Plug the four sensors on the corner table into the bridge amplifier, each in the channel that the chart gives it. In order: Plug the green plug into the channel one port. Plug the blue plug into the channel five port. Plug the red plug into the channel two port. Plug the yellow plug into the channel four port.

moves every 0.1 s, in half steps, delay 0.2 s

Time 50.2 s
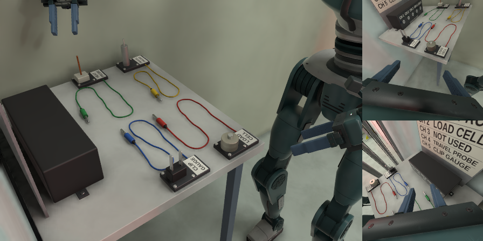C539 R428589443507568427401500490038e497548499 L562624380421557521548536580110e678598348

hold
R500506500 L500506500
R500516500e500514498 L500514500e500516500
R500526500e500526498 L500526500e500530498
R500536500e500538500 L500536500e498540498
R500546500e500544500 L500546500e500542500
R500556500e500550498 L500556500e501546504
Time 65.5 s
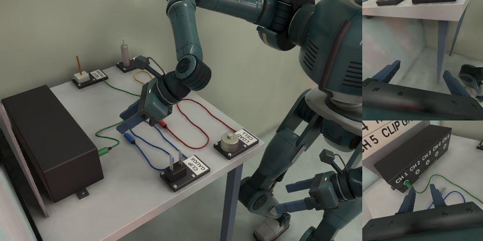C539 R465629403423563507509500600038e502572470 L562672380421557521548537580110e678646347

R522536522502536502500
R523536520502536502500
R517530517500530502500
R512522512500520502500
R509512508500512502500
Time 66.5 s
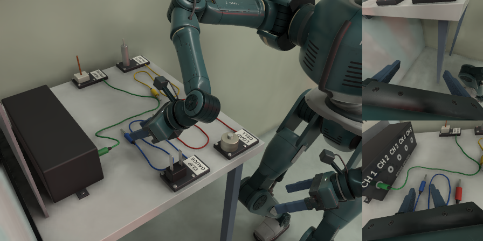C539 R472639409429560536545500589037e504580460 L563672380421557521548536580110e678646347

R466526510500502498500
R466524508
R475520502
R486516498
R496514497
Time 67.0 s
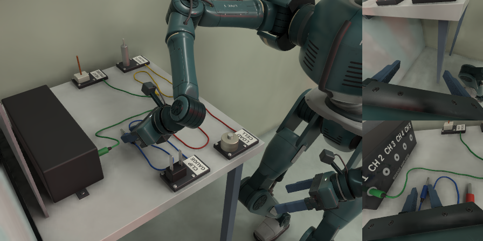C539 R464645411430561537546500589028e502583461 L562672380421557521548536580110e678646347

R500512500
R502508500
hold
hold
R500506500500500500472
hold
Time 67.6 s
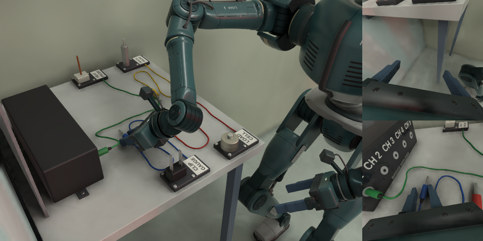C539 R463647411429560536546500589028e502584460 L563672380421557521548537580110e678646347

hold
hold
hold
hold
R500504498
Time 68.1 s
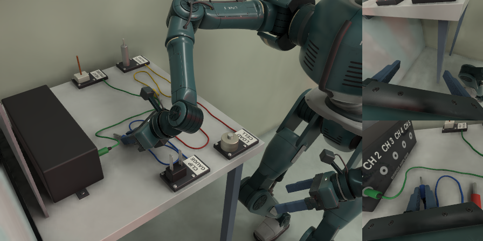C539 R464647411429560537546500589014e503585460 L563672380421557521548537580110e678646347

R502488500498496498500
R504468503500494498500
R501442514500494500500e499458528
R498432522500490500500
R490446531499482494500
R484468534498474489500
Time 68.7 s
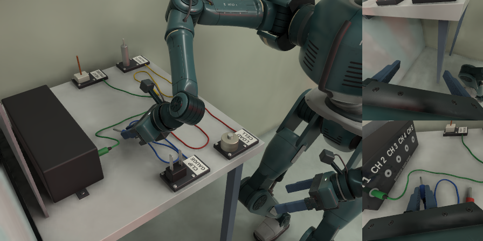C539 R464641412428561534543499590013e502580463 L563672380421557521548536580110e678646347

R477482539498468487500
R471486546499466486500
R469490549497466485500
R468490551497466485500
R469494549498466487500
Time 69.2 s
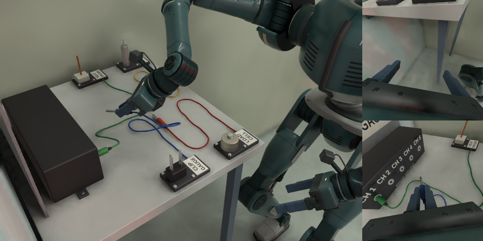C539 R459632423429569514517498599013e500574491 L563672380421557521548536580110e678646347

R467496549498466489500e516514594
R461498550496468499500e519518587
R459500549497466508500
R457504547498466512500
R455506545498466514500
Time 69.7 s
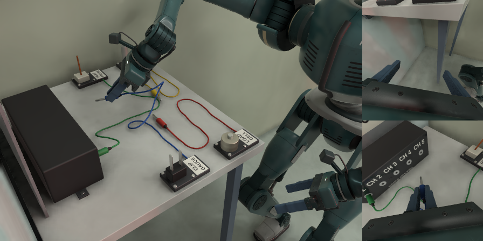C539 R451630435434574492489500599013e503577511 L563672380421557521548536580110e678646347

R456506541496466513500
R459508537496466511500
R462510528496470509500
R463514516498474510500
R458518498499480508500
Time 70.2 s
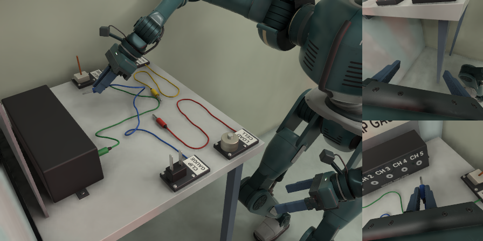C539 R439632446432566469458501591013e510586530 L563672380421557521548536580110e678646347

R453522488497484506500
R459522480497486504500
R469516480497490504500
R484508487
R494502497
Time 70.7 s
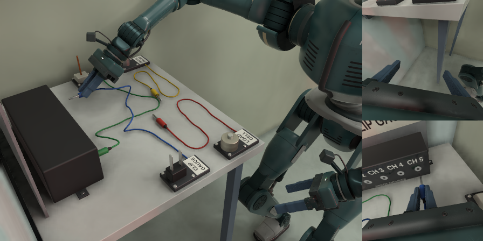C539 R428637446436562455442500582013e509588529 L562672380421558521548536580110e678646347

hold
R500500500
hold
hold
R502500498500498500500
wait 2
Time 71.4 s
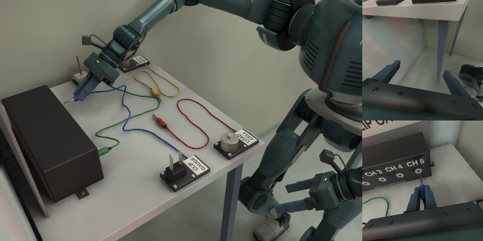C539 R426638444436561453441500581013e508588527 L563672380421557521548536580110e678646347

hold
R494500491
R485502483500500498500
R483502481
R484500487
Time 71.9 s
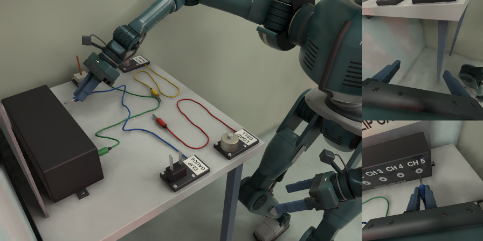C539 R426638443436561452440500580014e507588524 L563672380421557521548537580110e678646347

R485498491
R486498489
R486500487
R484500487
R482502485
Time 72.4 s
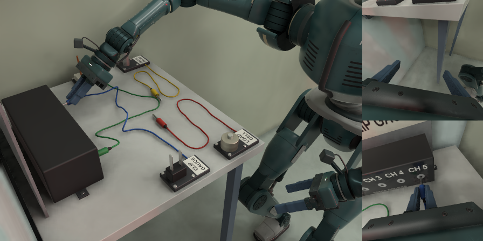C539 R422638440437561453440500580014e505587521 L563672380421557521548536580110e678646347

R482500485500500500500
R482500485
R484500485
R480502484
R480502484
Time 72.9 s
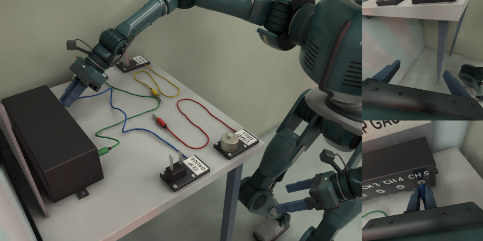C539 R418638437437562453441500580013e502586515 L563672380421557521548537580110e678646347

R486502487
R488502488
R486502487
hold
R490502490
